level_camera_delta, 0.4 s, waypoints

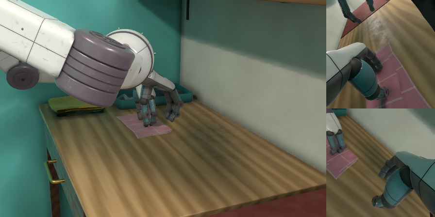R -9 423 1238, 0 100 -1, 84 1 55, 62, tips 21 17 153, 30 99 154, 6 99 154. L -68 523 1504, 1 100 0, -41 0 91, 57, tips 21 -19 153, 30 -97 154, 6 -97 154. Base. Camera 543, 0 30 95, 100 -1 0

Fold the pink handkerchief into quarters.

R501500500500500500501t500500500i500500500m500501500 L501503497501500501488t500495500i500506500m500508500 B500500500
